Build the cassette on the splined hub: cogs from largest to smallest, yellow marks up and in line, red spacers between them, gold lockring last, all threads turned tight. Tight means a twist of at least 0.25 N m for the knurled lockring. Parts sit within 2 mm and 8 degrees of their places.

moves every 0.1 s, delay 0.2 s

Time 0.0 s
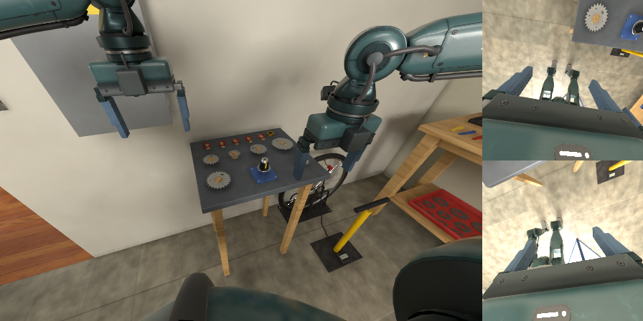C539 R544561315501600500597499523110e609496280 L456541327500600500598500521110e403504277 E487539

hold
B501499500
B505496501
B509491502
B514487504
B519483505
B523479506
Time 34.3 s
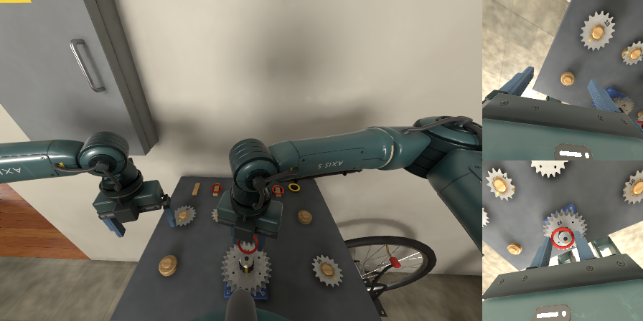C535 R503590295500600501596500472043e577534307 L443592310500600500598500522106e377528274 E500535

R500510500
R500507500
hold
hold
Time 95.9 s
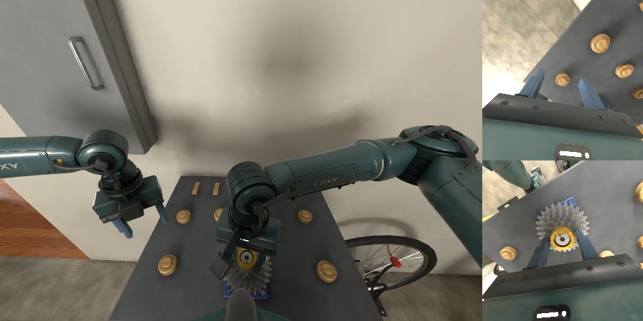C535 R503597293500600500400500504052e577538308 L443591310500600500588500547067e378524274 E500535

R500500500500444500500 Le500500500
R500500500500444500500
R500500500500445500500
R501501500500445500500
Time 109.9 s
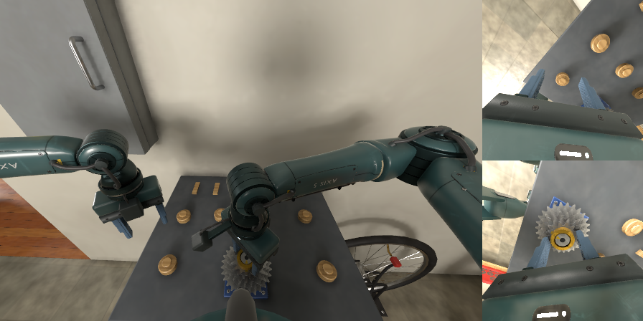C535 R503598293500600500422500562052e577538308 L443591310500600500588500547067e378524274 E500535

R500500500500446501500
R500500500500446500500e499496500
R500500500500446500500
R500500500500446500500
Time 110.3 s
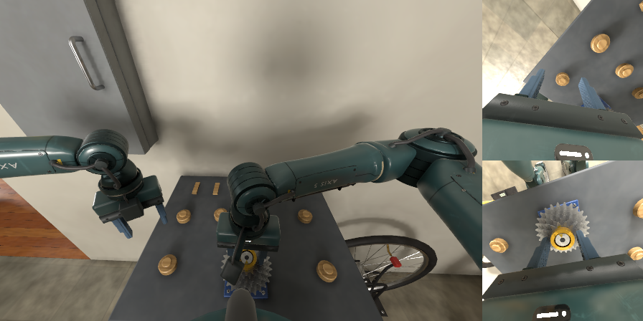C535 R503598293499600500401499487052e577538308 L443591310500600500588500547067e378524274 E500535

R500500500501446501500
R500500500501446501500
R500500500500446500500
R500500500500446500500
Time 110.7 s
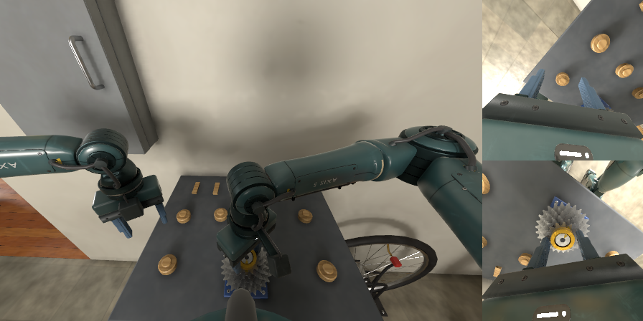C535 R503597293499600500441500419052e577538308 L443590310500600500588500547067e378524273 E500535

R500500500500446500500
R500500500500446500500e499496500
R500500500500446500500
R500500500500446500500
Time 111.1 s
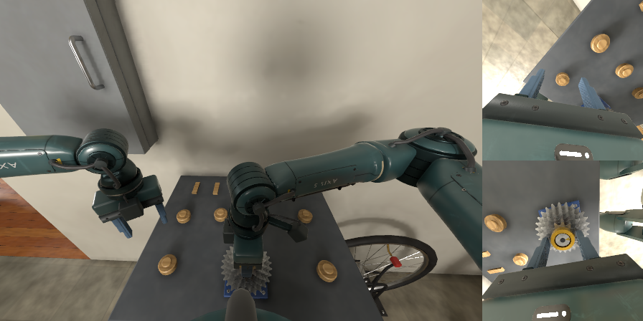C535 R503597293500600500517500401052e577538308 L443590310500600500588500547067e378524273 E500535

R500500500500446501500
R500500501500446501500
R500500500500446500500
R500500500501446500500
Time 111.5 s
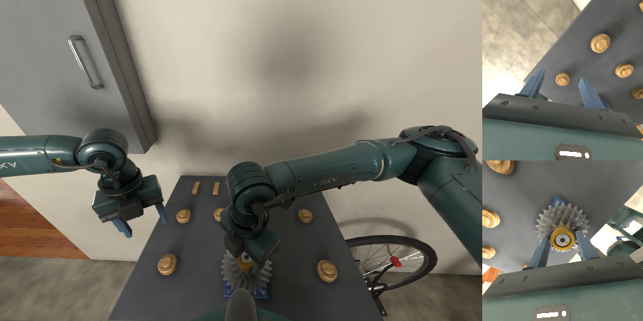C535 R503597293499600500583500444052e577538308 L443590310500600500588500547067e378524273 E500535

R500500500500446500500
R500500500500446500500e499496500
R500500500500446500500
R500500500500446500500
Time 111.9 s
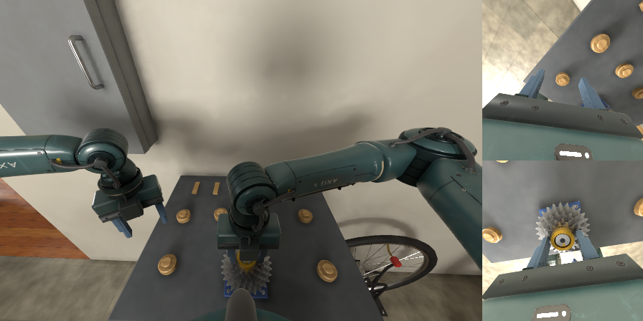C535 R503597293500600500598500521052e577538308 L443590310500600500588500547067e378524273 E500535

R500500500500449500500
R500500500500468501500
R500500500500488500500
hold
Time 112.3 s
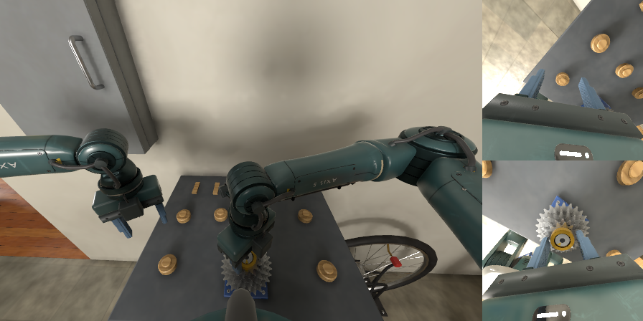C535 R503597293500600500557500582052e577539308 L443590310500600500588500547067e378524273 E500535

hold
R500500500500501500476
hold
hold
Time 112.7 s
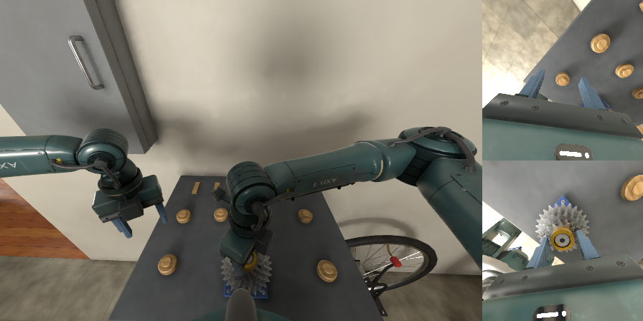C535 R503597293500600500554500584052e577538308 L443590310500600500588500547067e378524273 E500535

hold
R500500500500503500500
R500500500500522500500
R500500500500542500500
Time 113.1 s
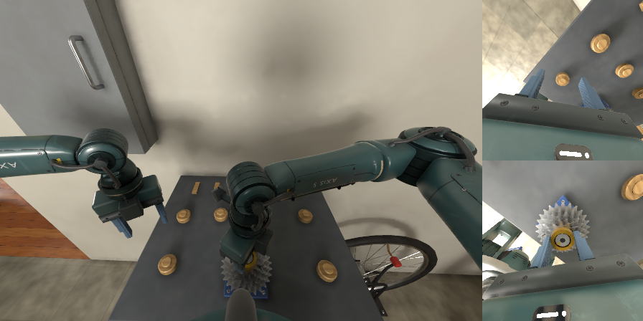C535 R503597293500600500555500584042e577539308 L443590310500600500588500547067e378524274 E500535

R500500500500552500500
R500500500500553500500
R500500500500554500500
R500500500500554500500e500497500
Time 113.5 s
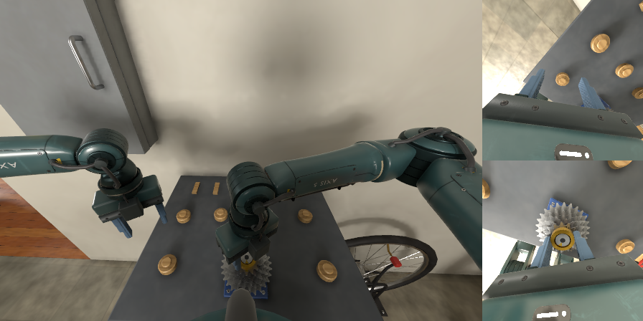C535 R503597293500600500593500538042e577539308 L443590310500600500588500547067e378524273 E500535

R500500500500554500500
R500500500500553500500
R500500500499553499500
R500500500499554500500
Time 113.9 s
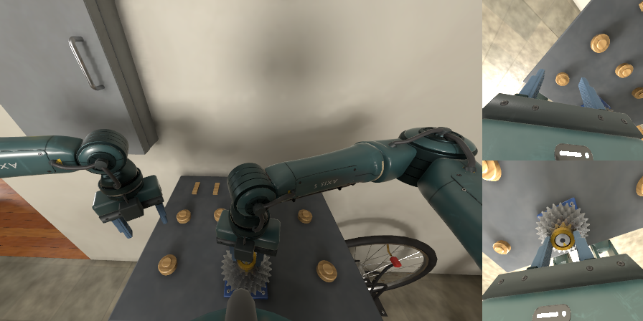C535 R503598293499600501592501460042e577539308 L443591310500600500588500547067e378524274 E500535

R500500500499554500500
R500500500499554499500
R500500500499554499500e498496500
R500500500499554500500
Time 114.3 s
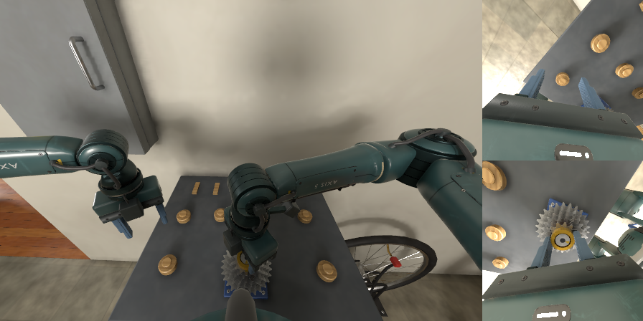C535 R503598293499600501535501407042e577539308 L443591310500600500588500547067e378524274 E500535

R500500500499553500500
R500500501499553500500
R500500501499554500500
R500500501499554500500
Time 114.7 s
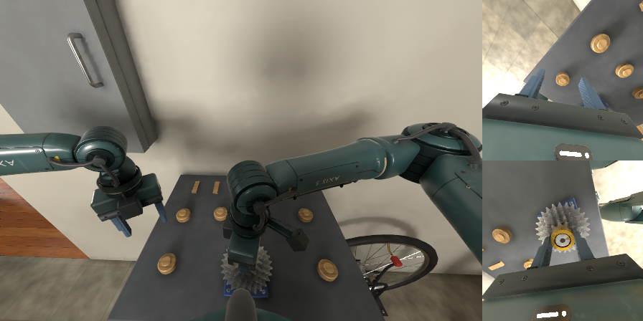C535 R503596293500600501458501409042e577537308 L443589310500600500588500547067e378523273 E500535

R500500501499554500500
R500500501499552500500
R500500500500534500500
R500500500500514500500
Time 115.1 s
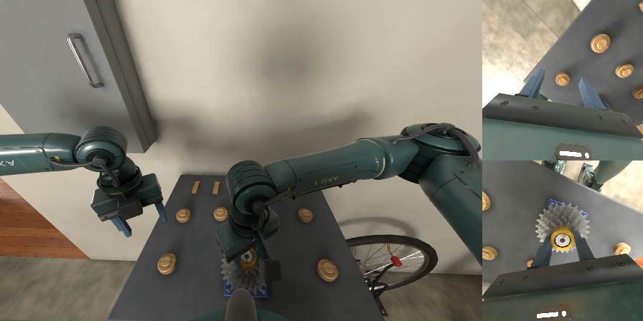C535 R503597293500600500407500464042e577537308 L443589310500600500588500547067e378523273 E500535

hold
hold
R500500500500503500514
hold
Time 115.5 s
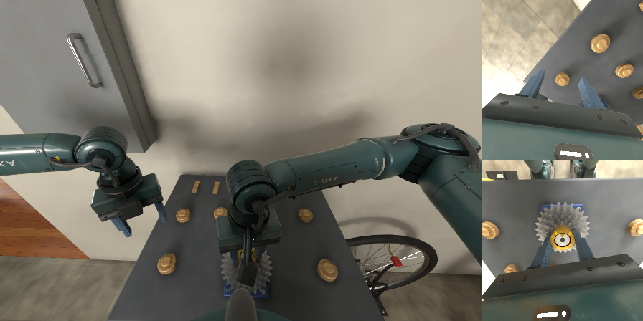C535 R503597293500600500402500482042e577537308 L443589310500600500588500547067e378523273 E500535

hold
hold
R500495500
R500485500
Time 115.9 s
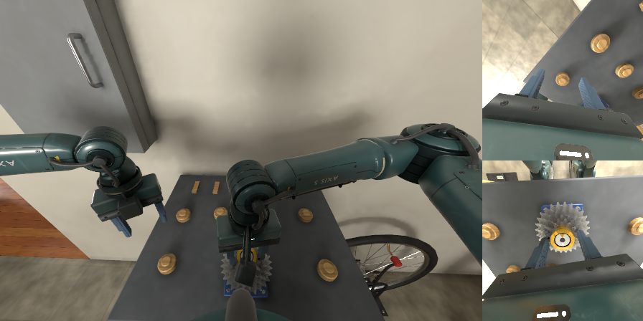C535 R503597293500600500401500484056e577537308 L443589310500600500588500547067e378523273 E500535

R509479502500496500500
R523481506500488500500
R536487509500482501500
R544492510500481500500
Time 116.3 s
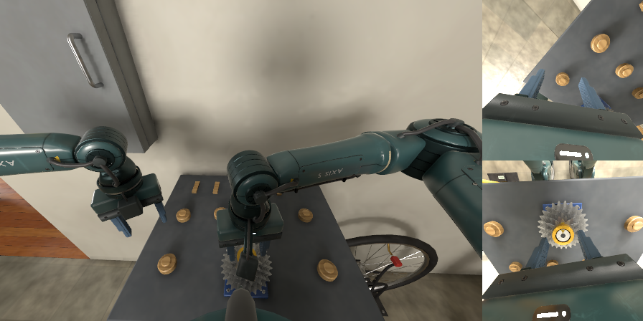C535 R506590294500600501402500480056e582534306 L443589310500600500588500547067e378523273 E500535

R547495511500481500500
R547497511500481500500
R546501511500480500500
R544503511500480500500
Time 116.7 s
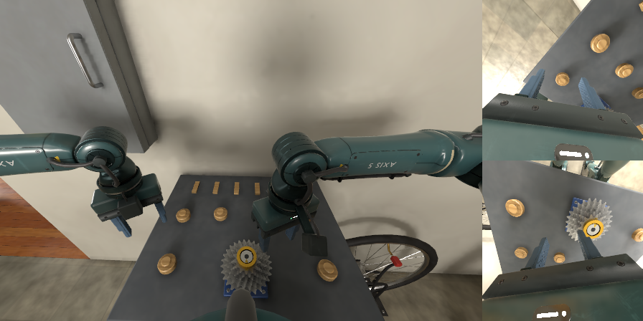C535 R524587299499600501412500453056e603535295 L443589310500600500588500547067e378523273 E500535

R537505509500480499500
R529507507500481499500
R518507505500485500500
R508503502
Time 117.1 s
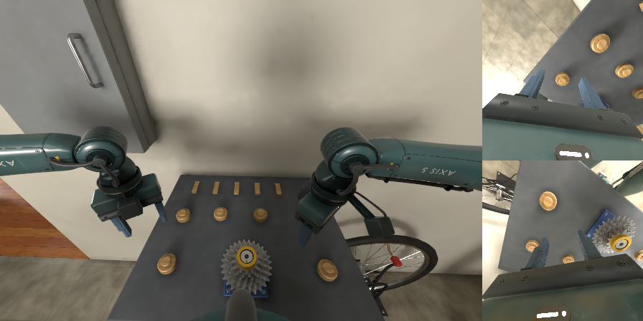C535 R542588303500600500429500430056e616538283 L443589310500600500588500547067e378523273 E500535

hold
hold
hold
hold
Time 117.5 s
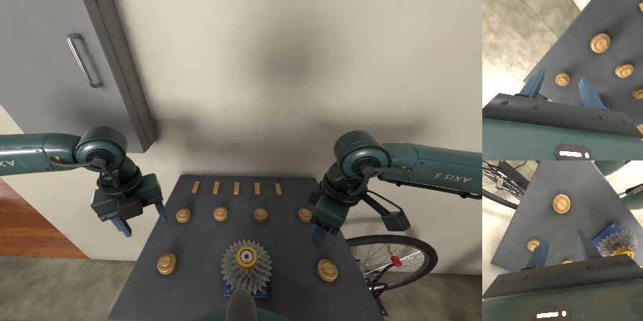C535 R545590303499600500436500423056e617539281 L443589310500600500588500547067e378523273 E500535

hold
hold
hold
hold
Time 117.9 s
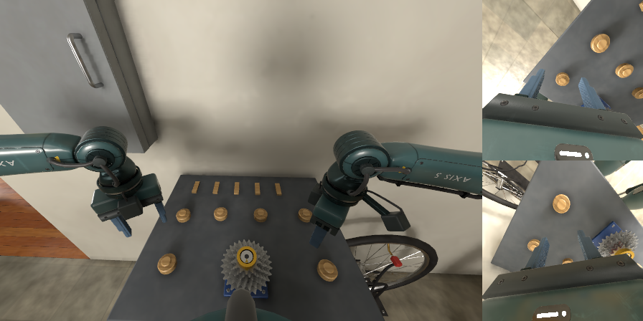C535 R545590303499600500436500423056e617539281 L443589310500600500588500547067e378523273 E500535

hold
hold
hold
hold
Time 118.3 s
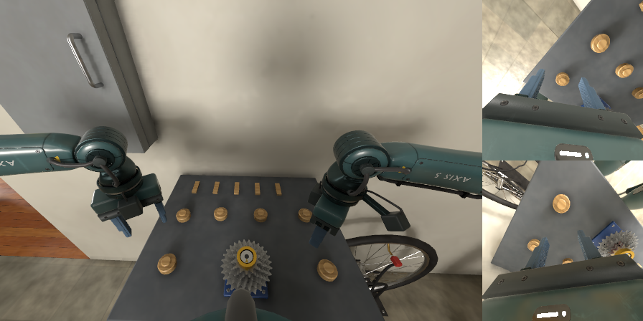C535 R545590303499600500436500423056e617539281 L443589310500600500588500547067e378523273 E500535

hold
hold
hold
hold
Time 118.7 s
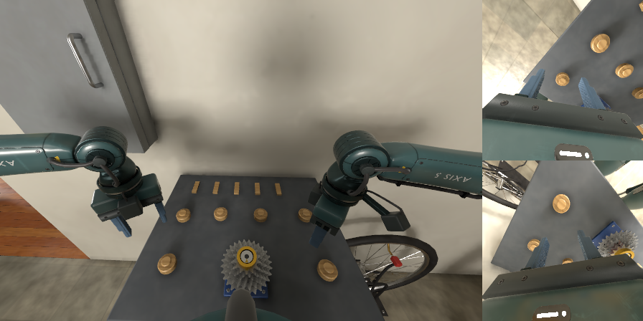C535 R545590303499600500436500423056e617539281 L443589310500600500588500547067e378523273 E500535

done
